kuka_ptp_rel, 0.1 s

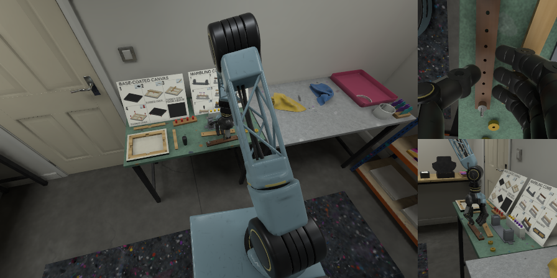R joints -11 51 -14 105 24 28 -29, 704 0 67, 0 0 -100, 99 16 0, 15, tips 0 -21 176, 30 18 178, 0 18 178, -30 18 178. Torso joints 607. Camera 14 193 954, 60 -8 -80, -14 -99 0

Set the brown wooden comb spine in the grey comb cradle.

PTP_REL {A1 0.35, A2 0.86, A3 0.45, A4 -0.19, A5 0.14, A6 -0.74, A7 -0.17}
GRIP(16.0)
